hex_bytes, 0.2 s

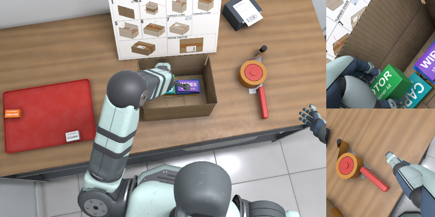R 448 1001 250, -81 36 46, 54 77 34, 24, tips 46 87 62, 22 120 82, 4 127 88, -15 121 82. L 15 1092 402, -1 99 -17, -2 -17 -99, 29, tips 13 -18 104, 18 -60 105, 3 -59 105, -11 -59 102. Base. Camera 1222, 1 97 26, 100 -1 0

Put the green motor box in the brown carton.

800800800800800800B2E8008008008008008008008008008008008008077C29B6800800800D1C800800800800800800800800800800800800800800800
